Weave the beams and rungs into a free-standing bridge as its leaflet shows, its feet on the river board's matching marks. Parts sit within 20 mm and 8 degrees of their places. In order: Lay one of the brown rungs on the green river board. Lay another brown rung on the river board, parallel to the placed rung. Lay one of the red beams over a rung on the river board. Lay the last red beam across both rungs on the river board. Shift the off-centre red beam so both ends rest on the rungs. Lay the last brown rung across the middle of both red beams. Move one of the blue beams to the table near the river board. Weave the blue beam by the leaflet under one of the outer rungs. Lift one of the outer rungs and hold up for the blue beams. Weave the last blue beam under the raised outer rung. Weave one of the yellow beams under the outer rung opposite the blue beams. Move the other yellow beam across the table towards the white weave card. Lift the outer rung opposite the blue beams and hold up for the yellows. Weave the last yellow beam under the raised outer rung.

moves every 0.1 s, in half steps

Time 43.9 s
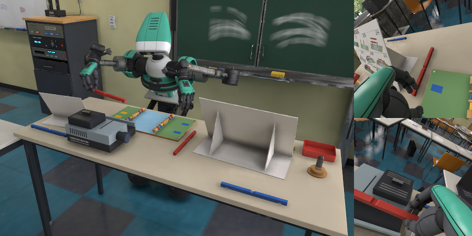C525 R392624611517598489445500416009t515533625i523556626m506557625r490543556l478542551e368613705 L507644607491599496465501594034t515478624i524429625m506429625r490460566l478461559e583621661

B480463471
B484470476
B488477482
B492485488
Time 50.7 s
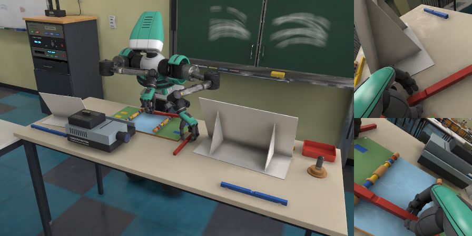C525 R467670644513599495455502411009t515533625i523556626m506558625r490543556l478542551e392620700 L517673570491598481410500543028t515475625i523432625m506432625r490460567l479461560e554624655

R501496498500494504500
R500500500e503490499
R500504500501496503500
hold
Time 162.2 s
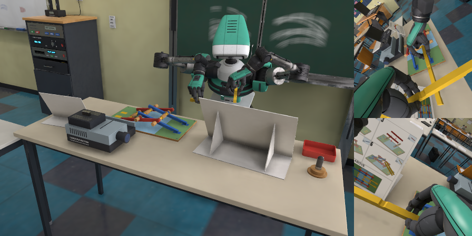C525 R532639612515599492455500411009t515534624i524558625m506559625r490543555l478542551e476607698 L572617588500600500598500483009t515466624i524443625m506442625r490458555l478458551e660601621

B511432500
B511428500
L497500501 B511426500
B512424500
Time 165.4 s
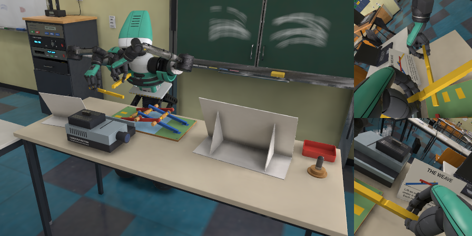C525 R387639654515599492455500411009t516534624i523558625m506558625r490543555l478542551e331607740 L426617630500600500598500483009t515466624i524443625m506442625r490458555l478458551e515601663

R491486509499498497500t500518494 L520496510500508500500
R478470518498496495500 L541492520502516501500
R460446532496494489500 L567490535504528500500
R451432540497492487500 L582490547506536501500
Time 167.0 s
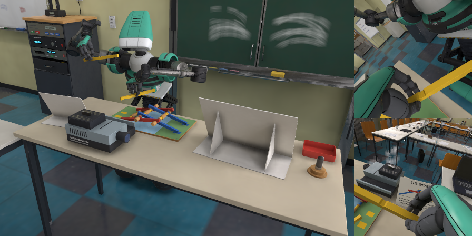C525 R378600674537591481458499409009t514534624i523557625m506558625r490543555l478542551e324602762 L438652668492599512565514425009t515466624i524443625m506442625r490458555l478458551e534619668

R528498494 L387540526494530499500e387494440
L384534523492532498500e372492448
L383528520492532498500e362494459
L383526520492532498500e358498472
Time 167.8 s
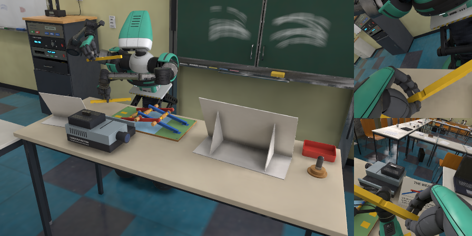C525 R382600673537591482458500409009t514534624i523557625m506558625r490543555l478542551e325601758 L393664676500600505526505404009t515466624i524443625m506442625r490458555l478458551e478619656

L407512512492526498500
L433508509494518499500
L465504503
R502498501 L488500501
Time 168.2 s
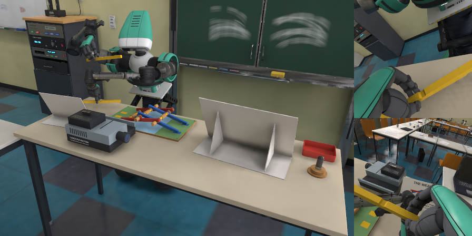C525 R382600673537591482458500409009t514534624i523557625m506558625r490543555l478542551e325600759 L378667678501600502513502401009t515466624i524443625m506442625r490458555l478458551e459620663

hold
L500498500499500502500
L500498500t502482494i498509497r500499500
hold
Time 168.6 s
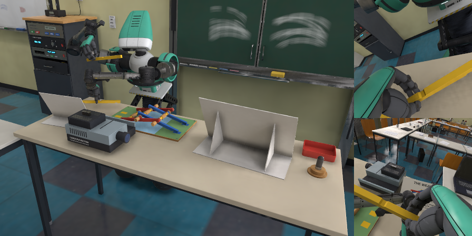C525 R382599674537591482458500409009t514534624i523557625m506558625r490543555l478542551e325600759 L378666678500600501513501401009t515466624i524443625m506442625r490457555l478458551e459620663

hold
Rt502519493i499491496 L500510500498500499500
L499520497
L499528497
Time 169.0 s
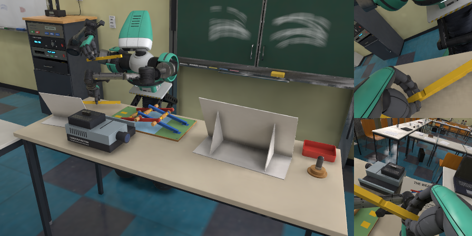C525 R382599674537591482458500409009t515534624i523557625m506558625r490543555l478542551e325600759 L378668678501600501513501401009t515466624i524443625m506442625r490457556l478458551e459620663

L499526497
L500522500
L502516501
L502510501
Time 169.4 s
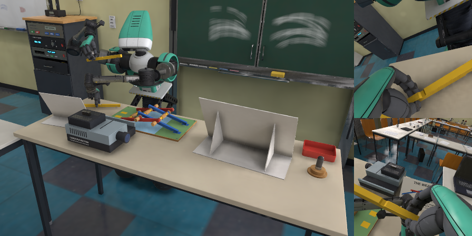C525 R382599673537591482458500409009t515534624i524558625m506558625r490543555l478542551e325601759 L378673677501600501513501401009t515466624i524443625m506442625r490457556l478458551e459623663

L500504500
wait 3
Lt501491497i499505498m500504498
Lt501500500i500501500m500501500
Lt500501500i500499500m500499500
Lt500501500i500498500m500498500
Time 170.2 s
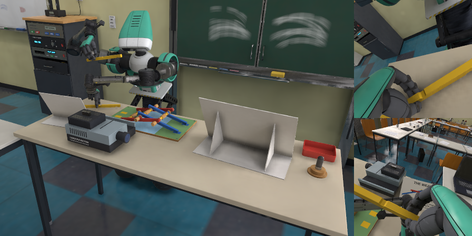C525 R382599673537591482458500409009t515534624i524558625m506558625r490543555l478542551e325600759 L378674677501600501513501401012t515468624i524441626m506441625r490457556l478458551e459623663

Lt500501500i500497500m500498500
Lt500502500i500497500m500497500
Lt500507500i500491500m500493500r500502504l500501503
Lt500505500m500493500r500501504
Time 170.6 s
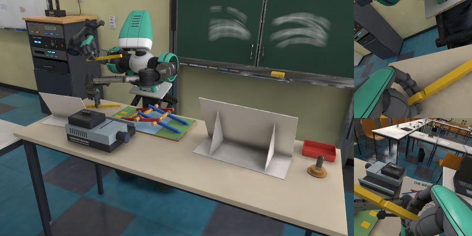C525 R382599673537591482458500409009t515534624i524558625m506558625r490543555l478542551e325600759 L378674677501600501513501401023t515473624i524435626m506435625r490458558l478459552e459623663

Li500495500r500502507l501502506
Lt500501500r500500504l500501503
Lr500499503l500500503
Lr500500502l500500502
Lr500500502
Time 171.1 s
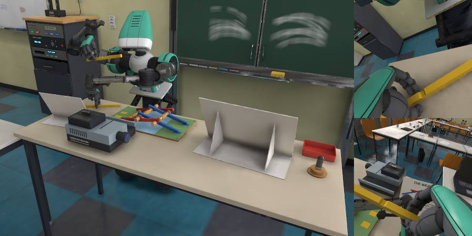C525 R382599673537591482458500409009t515534624i524558625m506558625r490543555l478542551e325600759 L378674677501600501513501401028t515475624i524432626m506432625r490459564l478460558e459623663

Ll501500501
Lr500501501l501500501
Lr500501501
hold
Ll500501501
Lr500500501
hold
L502488501
L502468501e500478500
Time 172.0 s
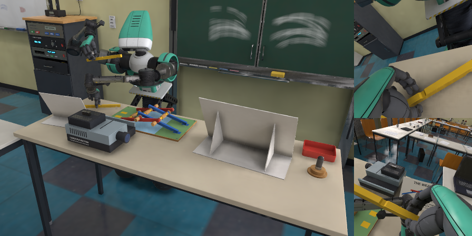C525 R382599673537591482458500409009t515534624i524558625m506558625r490543555l478542551e325601759 L378672677501600501513501401028t515475624i524432626m506432625r490460566l478461560e459623663

L513452491499494502500
L540452473499482502500
L567464455500470500500
L583478445501464498500e607486468
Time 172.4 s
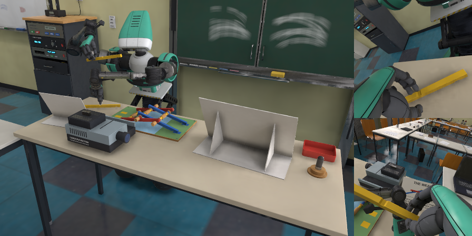C525 R382599674537591482458500409009t515534624i524558625m506558625r490543555l478542551e325601759 L387664671500600500527500404028t515475624i524432626m506432625r490460566l478461560e469618659

L586488442500462500500e613486475
L586490442500460500500e617490484
L588492443500460500500e611494492
L587490441500462500500e606496501
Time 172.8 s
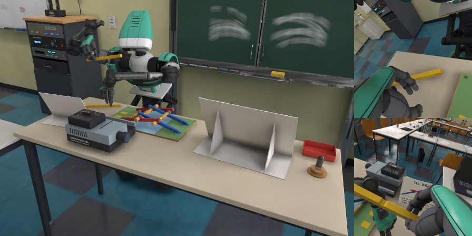C525 R382599673537591482458500409009t515534624i524558625m506558625r490543555l478542551e325601759 L404662659500600500552500415028t515475624i524432626m506432625r490460566l478461560e492616655

L587490441500462500500e603498508
Rt503519493i498491497m500492496 L588490443501460498500e598500515
L588490443501460498500e592498521
L586490442500462500500e588502526
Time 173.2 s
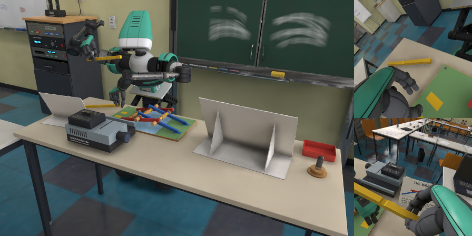C525 R382599673537591482458500409009t516534624i523558625m507558624r490543555l478542551e325601759 L422660648500600500573500432028t515475624i524432626m506432625r490460566l478461560e512616658

L586492442500462500500e582506529
L586492444500462500500e575504533
L574490450500466500500
L558494464501474498500
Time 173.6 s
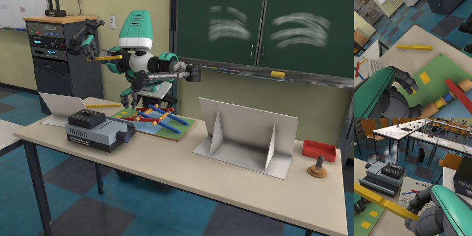C525 R382599674537591482458499409009t516534624i523558625m507558624r490543555l478542551e325600759 L437659637499600500588501452028t515475624i524432626m506432625r490460566l478461560e528617664

L536498477501484498500
hold
hold
hold
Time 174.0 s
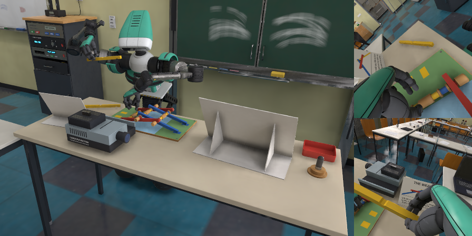C525 R382599673537591482458500409009t516534624i523558625m507558624r490543555l478542551e325600759 L440659635500600500590500457028t515475624i524432626m506432625r490460566l478461560e531617666

hold
L501516503t500503500i500498500m500497500
L500536504500502500500i500497500
L500550504
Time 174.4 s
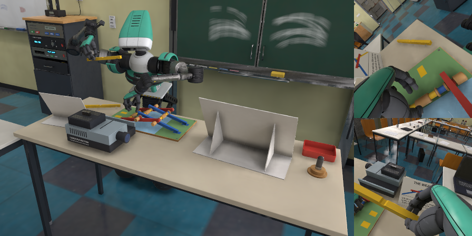C525 R382599674537591482458500409009t516534624i523558625m507558624r490543555l478542551e325600759 L440663635500600500590500456033t515477624i524430626m506429625r490460566l478461560e531618666

L498552504500502500500
L499544502
L501534503
L502518501
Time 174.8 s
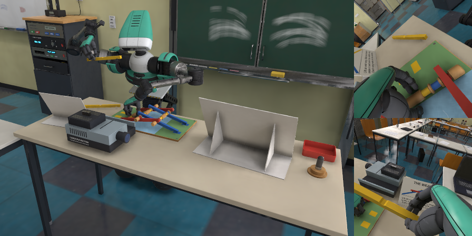C525 R382599673537591482458500409009t516534624i523558625m507558624r490543555l478542551e325600759 L440671636500600500590500456034t515478624i524429626m506429625r490460566l478461560e531621666

hold
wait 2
Lt500496500i500503500m500502500
Rt501518493 Lt500494500i500506500m500505500
hold
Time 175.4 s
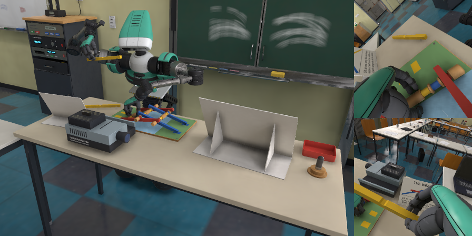C525 R382599674537591482458500409009t515534624i523558625m507558624r490543555l478542551e325600759 L440671636500600500590500456030t515476625i524431626m506431625r490460566l478461560e531622666

Lt500494500i500507500m500505500
Lt500494500i500506500m500505500
Lt500494499i500506499m500505500
Lt500493499i500502499m500505500
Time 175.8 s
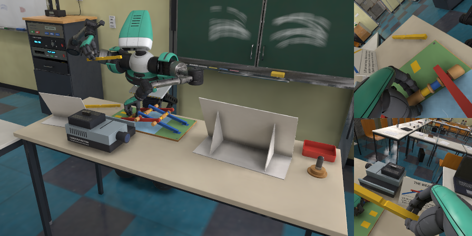C525 R382599674537591482458500409009t515534624i523558625m507558624r490543555l478542551e325600759 L440671636500600500590500456020t515473625i524438626m506437625r490460566l478461560e531621666

Lt500493500m500499500
Lt501493498i499503499m500501499r500500499
Lt501486496i498507498m500505497r500500497l501499498
Lt502480493i498511497m500510496
Lt502480493r500500497l501500497
L500500500r500500497l501500497
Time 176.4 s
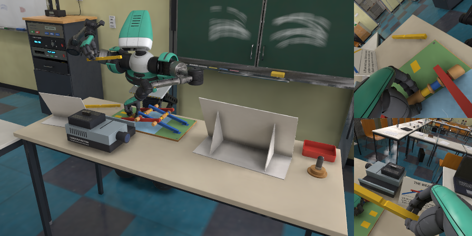C525 R382599674537591482458500409009t515534624i523558625m507558624r490543555l478542551e325600759 L440671635500600500590500456016t515470624i524439625m507439625r490460563l479461557e531621666

L501482498502500505500t502480494r500500497e502492501
L504460497503500508500r500500497l500500498e508484506
L506438496504500511500r500500497l500500498e510486507
L511428496505500512500
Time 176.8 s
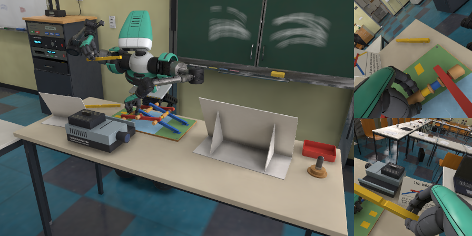C525 R382599673537591482458500409009t515534624i523558625m507558624r490543555l478542551e325600759 L441665635496600502589504456016t515470624i524439625m507439625r490460560l479461554e532619667

L513428495505500512500m499509496r500499497l500499498
L515430492505500512500
L518432491505500512500
L521434490505500512500r500499499l500499499
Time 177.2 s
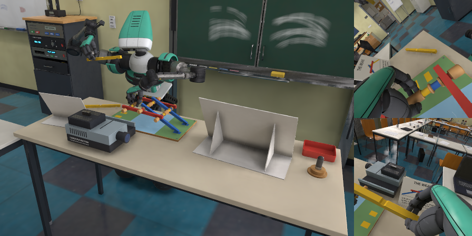C525 R382599673537591482458500409009t515534624i523558625m507558624r490543555l478542551e325601759 L444651634488599505589514456016t515470624i524439625m506439625r490459557l479460552e534618668

L520442492506500510500
L517454493505500507500
L509472495r499499499l500499499
hold
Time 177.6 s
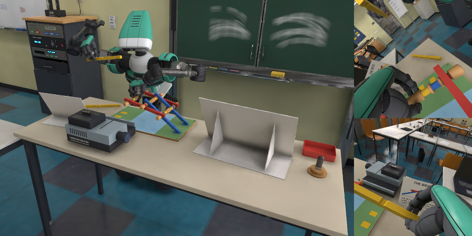C525 R382599673537591482458500409009t515534624i523558625m507558624r490543555l478542551e325601759 L447642632482598509588520456016t515470624i524439625m506439625r490458556l478458551e535618669

hold
hold
R503516495502502501500
R504538488503504499500
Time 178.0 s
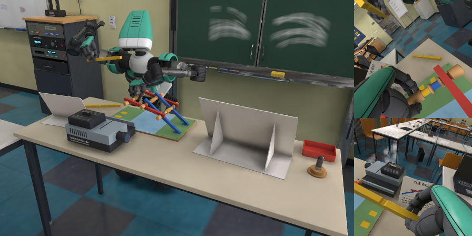C525 R382601673536592483457500410009t515534624i523558625m507558624r490543555l478542551e325601758 L447642632482598509588520456016t515470624i524439625m506439625r490458556l478458551e535617669

R504566478503510499500
R501584471499514497500e494522499 L500498500
R502594465498514499500e493524496 Le503492504
R502596461498510499500e493528492
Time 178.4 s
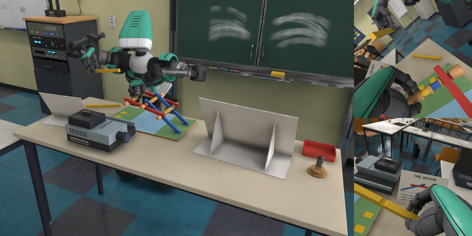C525 R382618667536591480450501414009t515534624i523558625m507558624r490543555l478542551e324605758 L447642632483598509588519456016t515470624i524439625m506439625r490458556l478458551e535617669

R505596458499506497500e495528484
R505600458498504495500
R508596457498500495500
R512594457497498496500
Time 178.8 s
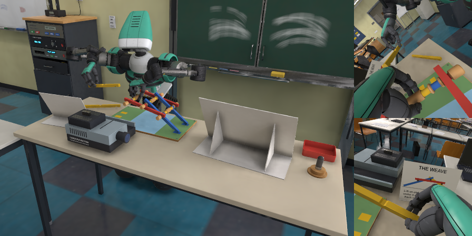C525 R384638658538590479449502414009t515534624i523558625m507558624r490543555l478542551e323612754 L446642632483598509588519456016t515470624i524439625m506439625r490458556l478458551e535617669

R518594460496504498500
R524594461497508501500t500518494e511526459
R538586463497502501500e516522454
R548574466496492500500
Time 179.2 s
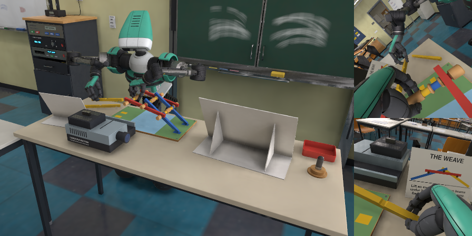C525 R390656650538590477447501415009t515534624i523558625m507558624r490543555l478542551e325617746 L447641632483598509588519456016t515470624i524439625m506439625r490458556l478458551e535616669

R548554475494488499500
R537534483496488498500
R521514493
hold
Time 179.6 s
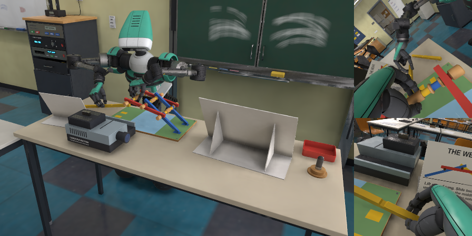C525 R396662647540589478453499412009t515534624i523558625m507558624r490543555l478542551e328621740 L447642632483598509588519456016t515470624i524439625m506439625r490458556l478458551e535616669

hold
hold
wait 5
R516502495498496495500
R534506486495492491500
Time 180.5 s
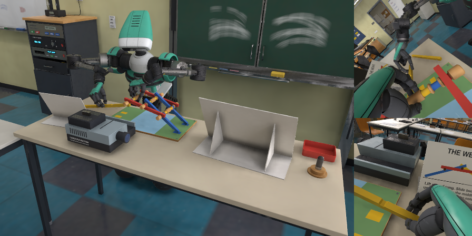C525 R397662647541588478454500411009t515534624i523558625m507558624r490543555l478542551e328622740 L447642632483598509588519456016t515470624i524439625m506439625r490458556l478458551e535616669

R552510476494494486500
R560510474491498482500e522516464
R562510473490500479500
R560506474490500479500
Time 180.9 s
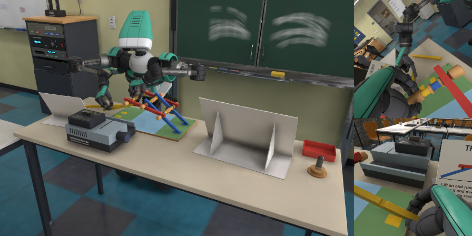C525 R409664642551582475456500410009t514534624i523558625m507558624r490543555l478542551e331625734 L447642632483598509588519456016t515470624i524439625m506439625r490458556l478458551e535617669

R554502476490500479500
R552498476490500479500
R551496478490500479500t502519493
R551498478490500479500e520524477
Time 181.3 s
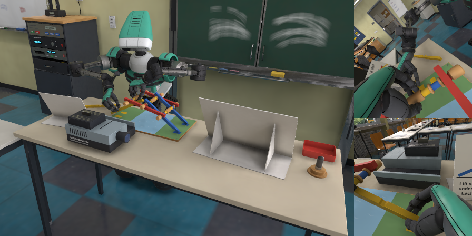C525 R420664636562572470456500410009t515534624i523558625m507558624r490543555l478542551e336631728 L447642632483598509588519456016t515470624i524439625m506439625r490458556l478458551e535617669

R547496481491500482500
R543496481492500485500
R537496483493500488500
R532498485495502488500
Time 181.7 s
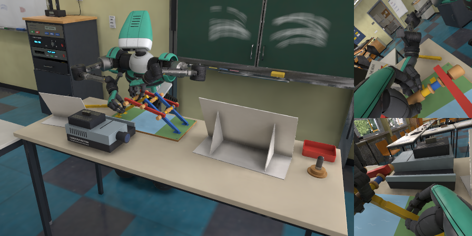C525 R429663632570564467457500410009t515534624i523558625m507558624r490543555l478542551e340636724 L447642632483598509588519456016t515470624i524439625m506439625r490458556l478458551e535617669

R521496493
R508498497
hold
hold
